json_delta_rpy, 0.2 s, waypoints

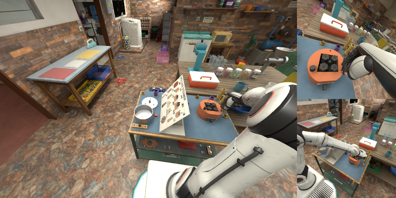R 579 -344 152, 9 5 -99, 88 -47 6, 6, tips 21 50 177, 34 78 178, 9 78 177, -15 61 80, -31 59 72. Base. Camera 22 165 730, 70 9 -71, 13 -99 0

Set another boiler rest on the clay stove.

{"arm": {"position": {"x": 0.0, "y": 0.2, "z": -5.7}, "rotation": {"roll": -0.4, "pitch": 0.1, "yaw": -0.1}, "grip": 0.00, "thumb": {"thumb_x": 3.4, "thumb_y": 15.2, "thumb_z": -4.3}, "index": {"index_x": -2.6, "index_y": -9.8, "index_z": -3.7}, "middle": {"middle_x": -0.4, "middle_y": -5.2, "middle_z": -2.4}, "ring": {"ring_x": -0.3, "ring_y": 0.5, "ring_z": -0.4}, "little": {"little_x": 1.0, "little_y": -0.7, "little_z": 0.3}}, "base": {"forward": 0.0, "left": 0.2, "turn_left": 0.0}}
